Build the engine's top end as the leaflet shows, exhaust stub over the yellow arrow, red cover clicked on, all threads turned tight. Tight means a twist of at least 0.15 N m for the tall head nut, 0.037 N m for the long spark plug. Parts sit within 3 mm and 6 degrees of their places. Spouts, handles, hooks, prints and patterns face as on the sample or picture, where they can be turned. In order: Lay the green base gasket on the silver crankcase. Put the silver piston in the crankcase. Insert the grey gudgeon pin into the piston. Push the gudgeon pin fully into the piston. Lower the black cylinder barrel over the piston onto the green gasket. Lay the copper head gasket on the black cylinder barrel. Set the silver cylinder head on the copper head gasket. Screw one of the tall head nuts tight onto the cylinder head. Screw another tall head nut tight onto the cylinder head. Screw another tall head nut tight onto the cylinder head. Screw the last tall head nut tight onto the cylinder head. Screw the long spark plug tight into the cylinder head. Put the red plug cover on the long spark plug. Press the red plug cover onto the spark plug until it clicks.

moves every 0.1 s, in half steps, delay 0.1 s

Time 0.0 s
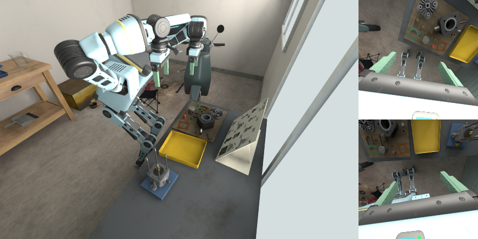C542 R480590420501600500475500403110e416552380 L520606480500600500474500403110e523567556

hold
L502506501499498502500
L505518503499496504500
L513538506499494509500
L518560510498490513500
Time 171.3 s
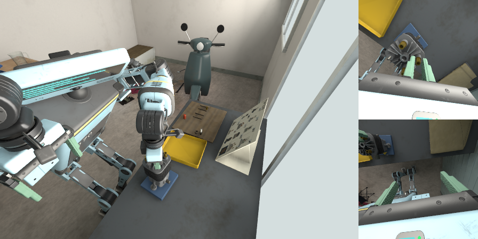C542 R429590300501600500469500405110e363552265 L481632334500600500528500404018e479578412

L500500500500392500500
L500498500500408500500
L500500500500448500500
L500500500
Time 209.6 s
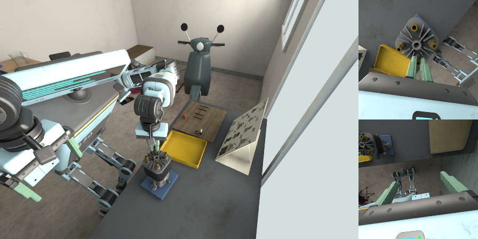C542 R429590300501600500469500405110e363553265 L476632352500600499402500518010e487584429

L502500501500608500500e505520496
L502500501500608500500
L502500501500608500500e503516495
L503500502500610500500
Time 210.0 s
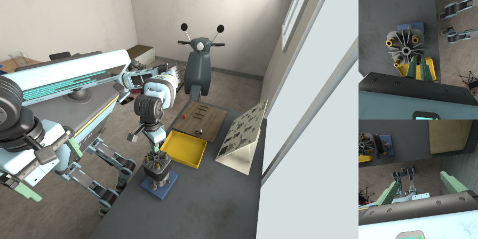C542 R429590300501600500469500405110e363553265 L476632352500600499453501588010e488590428

L503500502500610500500e503512499
L502500501500608500500
L503500499500608500500
L503500499500608500500e501506496
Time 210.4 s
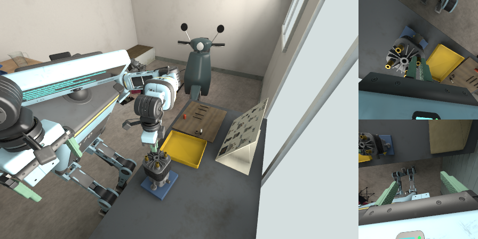C542 R429590300501600500469500405110e363553265 L476632353500600500522500598010e489592428

L503500499500608500500e497486501
L503500499500608500500
L503500499500602500500e500502500
L503500499500564500500
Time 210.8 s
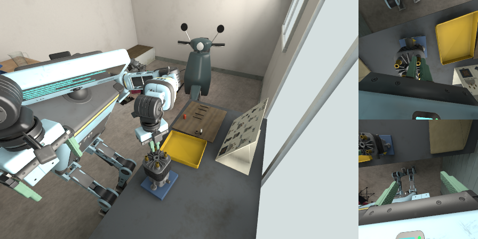C542 R429590300501600500469500405110e363553265 L476632353500600500585500552010e489593427

L503500499500524500500
hold
hold
L500500500500500500500
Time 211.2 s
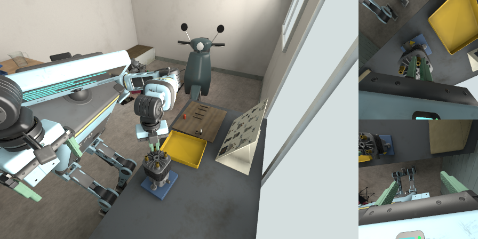C542 R429590300501600500469500405110e363553265 L476632353500600500597500525010e489593427

hold
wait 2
L500500500500500500510
L500500500500498500508
L503500499500494500500
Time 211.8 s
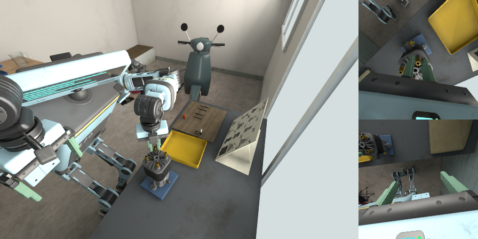C542 R429590300501600500469500405110e363553265 L476632353500600500597500525020e489593427

L501500498500464500500
L500500500500424500500
L500500500500400500500e497482505
L500500500500394500500
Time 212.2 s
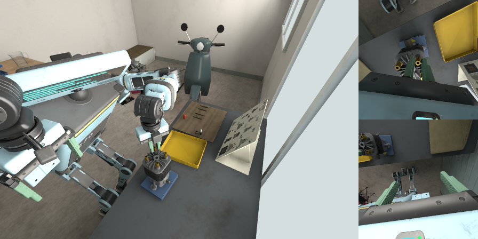C542 R429590300501600500469500405110e363553265 L476632353500600500581500559018e489592427

L500500500500392500500
L500500500500394500500e496484502
L500500500501394498500
L500500500500396500500e493476503
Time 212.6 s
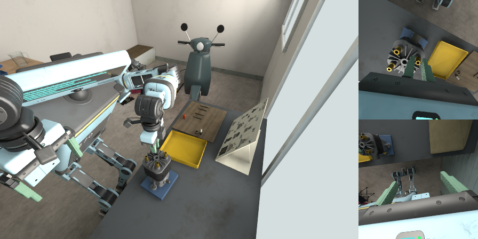C542 R429590300501600500469500405110e363553265 L476632353500600500515500599018e488589428

L500500500500394500500
L500498500500394500500
L500500500500394500500e493478503
L500500500500394500500
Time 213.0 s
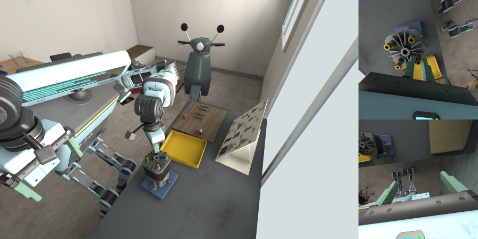C542 R429590300501600500469500405110e363553265 L476632353500600500441500581018e487585429

L500500500500394500500e491474503
L500502500500394500500
L500500500500394500500
L500498500500396500500e490476500
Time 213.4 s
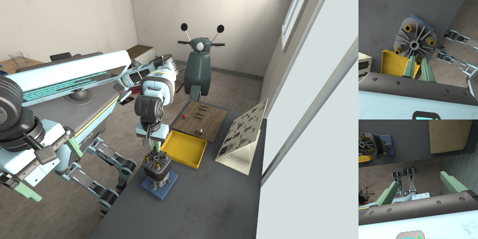C542 R429590300501600500469500405110e363553265 L476632353500600500401500515018e485579430

L500498500500430500500
L498500499500472500500
L500502500
L500500500500500500482
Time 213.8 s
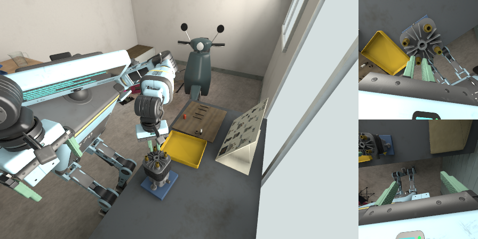C542 R429590300501600500469500405110e363553265 L476632353500600500403500474018e484576430

hold
hold
hold
L502500501500502500500
L502500501500530500500
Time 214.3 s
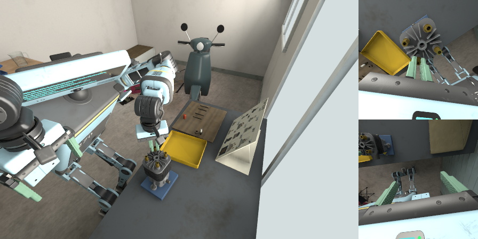C542 R429590300501600500469500405110e363553265 L476632352500600500403500474010e484576430

L502500501500566500500e506514502
L502500501500586500500
L502500501500588500500
L502500501500590500500e507518500
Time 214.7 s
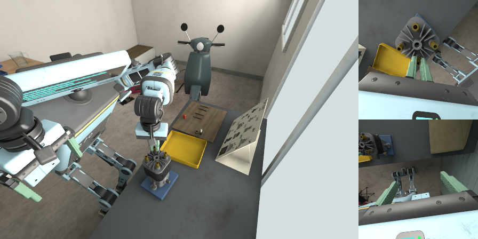C542 R429590300501600500469500405110e363553265 L476632352500600500402500522010e485580429

L502500501500590500500
L502500501500590500500
L502500501500588500500e506516499
L502500501500582500500
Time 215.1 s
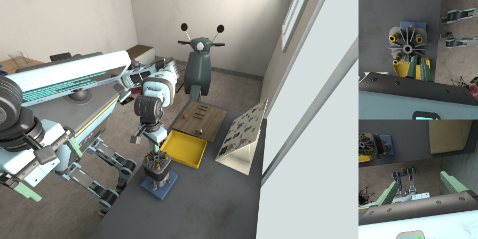C542 R429590300501600500469500405110e363553265 L476632352500600500431500572010e487584429

L502500501500574500500
L502500501500558500500
L502500501500542500500e501504498
L502500501500524500500
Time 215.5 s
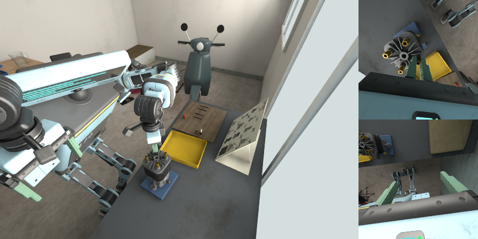C542 R429590300501600500469500405110e363553265 L476632352500600500477500597010e487587429

L502500501500510500500
hold
hold
L502500501500510500500
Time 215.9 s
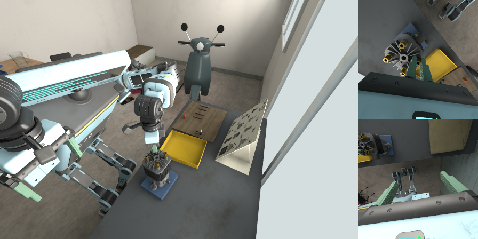C542 R429590300501600500469500405110e363553265 L476632352500600500488500599010e488587429

L502500501500518500500
L502500501500518500500
L502500501500516500500
hold
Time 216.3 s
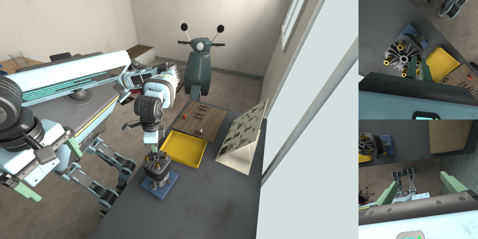C542 R429590300501600500469500405110e363553265 L476632352500600500498500600010e488587429

hold
L502500501500510500500
L502500501500518500500
L502500501500520500500
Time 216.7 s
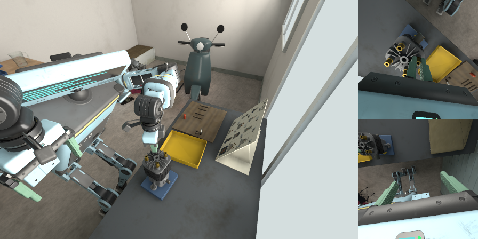C542 R429590300501600500469500405110e363553265 L476632352500600500505500600010e488588428

L502500501500516500500
L502500501500510500500
hold
hold
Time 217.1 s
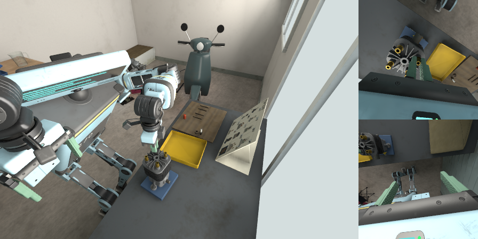C542 R429590300501600500469500405110e363553265 L476632353500600500515500599010e488589428

L500500500500500500500
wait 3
L500500500500500500510
L500500500500500500509
hold
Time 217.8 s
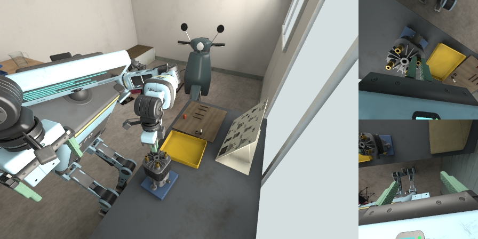C542 R429590300501600500469500405110e363553265 L476632352500600500516500599013e488589428

L500500500
hold
L502490501
L503476502
L513470513500492500500
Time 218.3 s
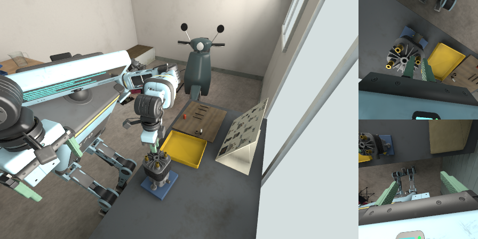C542 R429590300501600500469500405110e363553265 L476630353500600500516500599019e488588428

L522474527500482500500
L535492541500474500500
L541512550500466500500
L547526556502462501500e508510559
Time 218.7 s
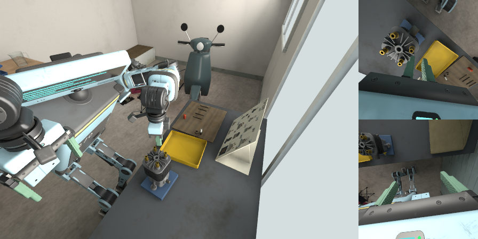C542 R429590300501600500469500405110e363553265 L482627359500600499501501600019e488587434

L547528556502462501500e505508559
L548526554500462500500
L549526555500462500500
L548526557500462500500
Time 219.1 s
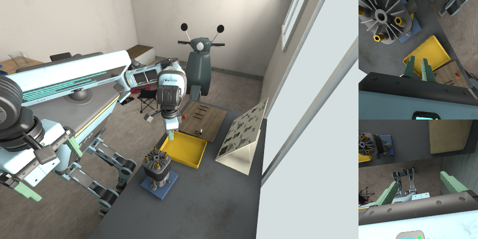C542 R429590300501600500469501405110e363553265 L492633371500600500473500596019e490589446

L548526557500462500500
L548526554500464500500
L549526555501464498500e494510547
L548526557501462498500e492506548
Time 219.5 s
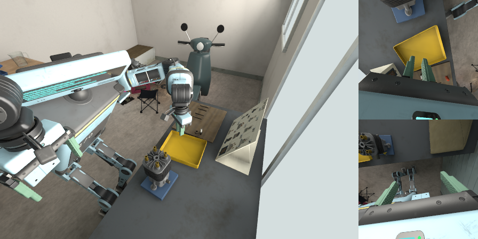C542 R429590300501600500469500405110e363553265 L504639385500600499444501583019e490594460

L548526557500462500500
L548526554500462500500
L548526554500462500500
L547526556500462500500
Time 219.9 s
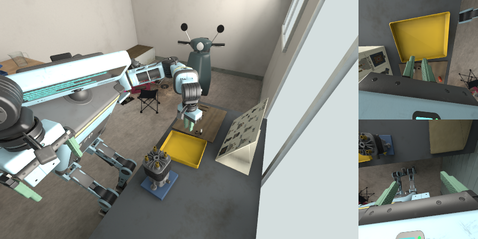C542 R429590300501600500469500405110e363553265 L513644395500600499425501566019e488596467

L548526557500462500500
L544526552500462500500
L542526548501464498500e494506523
L537526542501464498500
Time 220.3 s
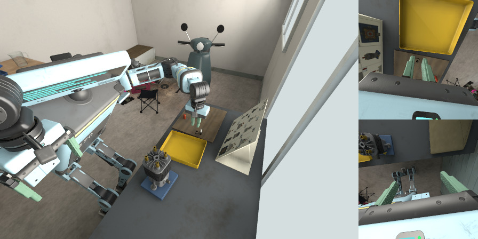C542 R429590300501600500469500405110e363553265 L523650407500600499410501543019e487600474

L533524540500462500504
L531530536500466500500
L531536536500472500500
L524534529500478500500
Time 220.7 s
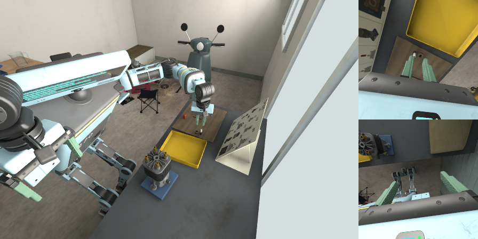C542 R429590300501600500469500405110e363553265 L530656415500600499402501518023e485603478

L513530516500484500500
L505518506500492500500
L502508501
hold
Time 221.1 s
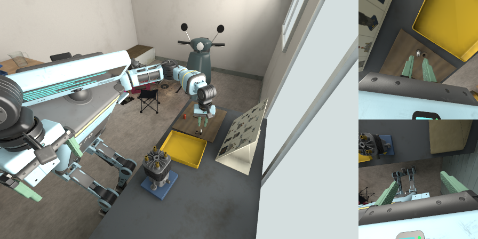C542 R429590300501600500469500405110e363553265 L533661418500600499400500508023e485606479

hold
L498510499
L498522499501498498500
L500536500
L500544500e501508498
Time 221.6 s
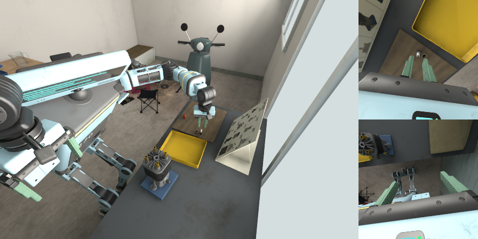C542 R429590300501600500469500405110e363553265 L533663418501600499400501508023e485607479

L500548500e502512497
L500544500
L500534500
L500522500
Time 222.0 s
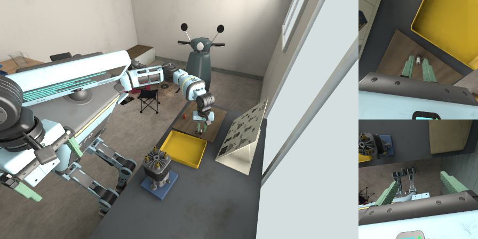C542 R429590300501600500469500405110e363553265 L533673418501600500400501507023e485610479

hold
hold
L500500500
L500500500500500500490
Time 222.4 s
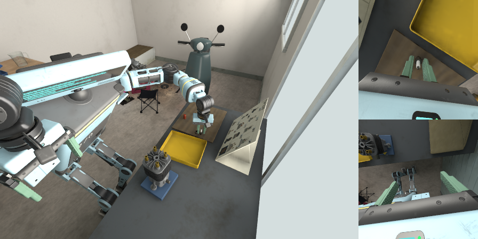C542 R429590300501600500469500405110e363553265 L533676418501600500400501507023e486611479

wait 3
L500500500500500500497
L500500500500500500497
hold
hold
L500486500
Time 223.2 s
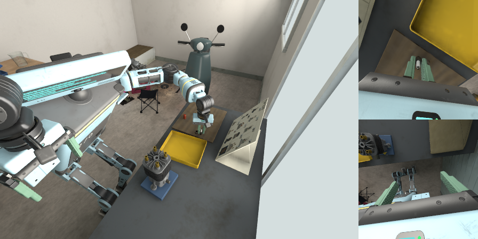C542 R429590300501600500469500405110e363553265 L533676418501600499400501507016e485611479

L500470500500498500500
L496448495500492500500
L492436487500486500500
L484440477500480500500
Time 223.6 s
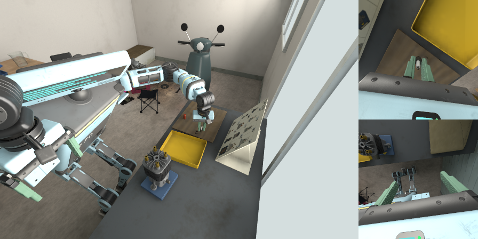C542 R429590300501600500469500405110e363553265 L533668417501600500400501503016e485609479

L478454468499476502500e505474486
L475466466501470503500
L475472466502464501500
L474472463500462500500
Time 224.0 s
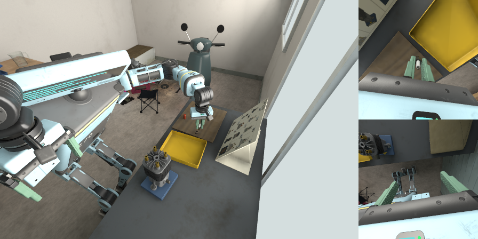C542 R429590300501600500469500405110e363553265 L527658410500600500402500480016e486603476

L471470461500462500500
L469468457500462500500
L467466453500462500500
L465464452500462500500e505474472
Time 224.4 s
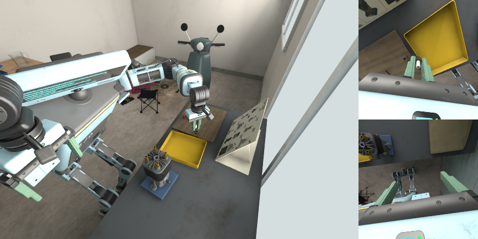C542 R429590300501600500469500405110e363553265 L521652402500600500410500456016e487601473

L465464452500462500500e504468469
L465464452500460500500
L465466452499460502500
L465466449499462502500
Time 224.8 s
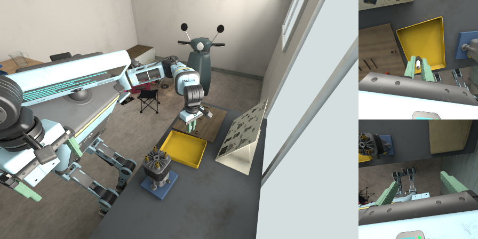C542 R429590300501600500469500405110e363553265 L514645392500600500426500432016e488595466

L466464450500462500500
L465464452500462500500
L465464452500462500500
L465464452500462500500e495466461
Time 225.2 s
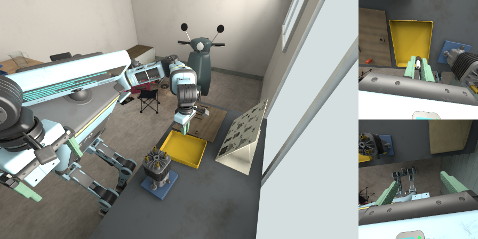C542 R429590300501600500469500405110e363553265 L506637381500600500448500414016e489591458

L463466451500462500500
L463466451500460500500
L466466450500460500500
L467468453500462500500
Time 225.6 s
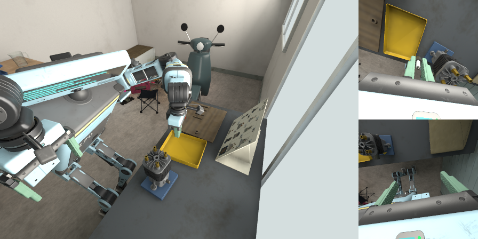C542 R429590300501600500469500405110e363553265 L498629370500600500479500402016e488583446

L467470453500462500500
L468474454497462501500
L468478454497462501500
L468482454500464500500e483474454
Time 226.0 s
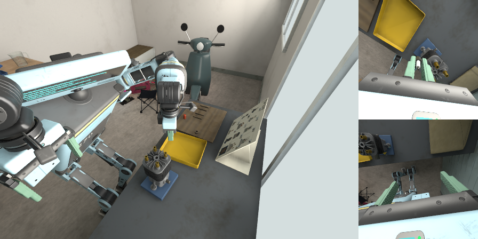C542 R429590300501600500469500405110e363553265 L491624361500600499504499400016e486579439

L466484450500464500500e479470449
L461488444500464500500e478476447
L459494443500464500500e481486443
L468500454500470500500
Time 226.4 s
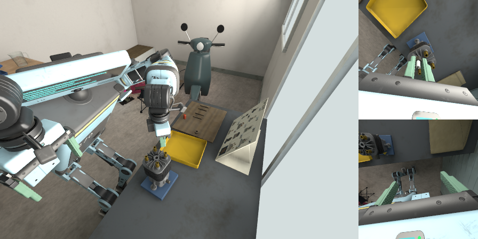C542 R429590300501600500469500405110e363553265 L483621350500600500530500405016e482574428

L480502469500480500500
L491502484500490500500
hold
hold
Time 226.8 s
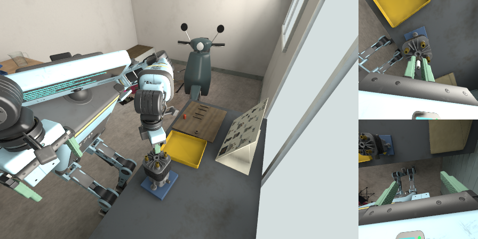C542 R429590300501600500469500405110e363553265 L480621344500600500543500410016e479573421

hold
L496508499
L492518497
L494522498
L497522498
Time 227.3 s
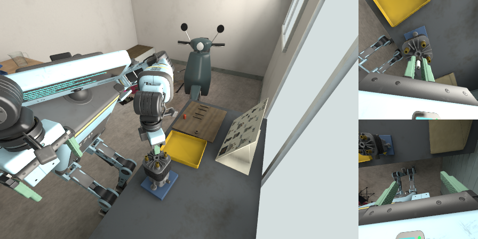C542 R429590300501600500469500405110e363553265 L479623343500600500543500410016e480574421

L500520500
L500520500
L500518500
L500516500
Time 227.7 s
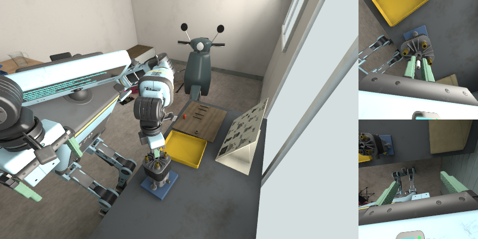C542 R429590300501600500469500405110e363553265 L478627343500600500542500409016e481575421

L500512500
L500510500
L500506500
hold
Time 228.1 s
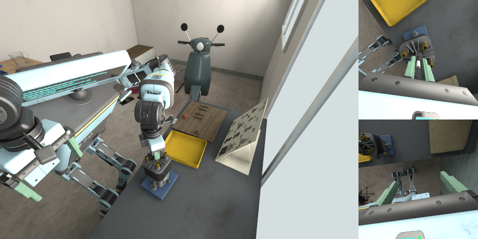C542 R429590300501600500469500405110e363553265 L478630343500600500543500410016e482577421

hold
L500500500500502500500
L500500500500512500500
L502500501500546500500e502504504
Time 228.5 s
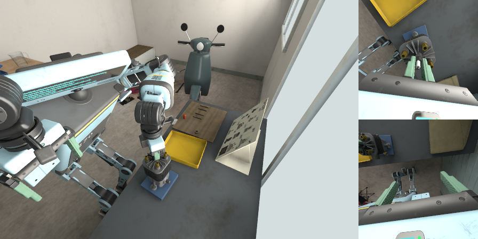C542 R429590300501600500469500405110e363553265 L478631343500600500539500408016e482577421

L502500501500580500500
L500500500500598500500
L500498500500604500500e507518500
L500498500500606500500
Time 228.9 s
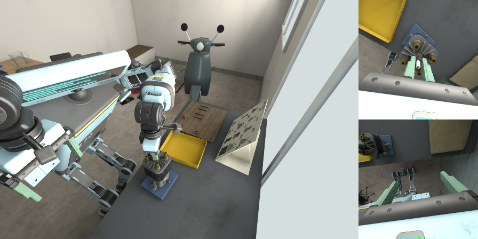C542 R429590300501600500469500405110e363553265 L478631343500600500483500401016e483580421

L500498500500606500500
L500498500499608502500e507520500
L500498500499608502500
L500498500500608500500
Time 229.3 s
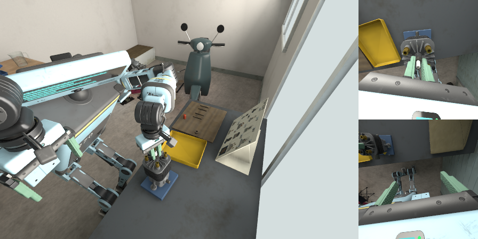C542 R429590300501600500469500405110e363553265 L478631343500600500418500443016e484584420

L500498500500606500500e504514498
L500498500500606500500
L500498500500608500500
L500498500500608500500e502512497
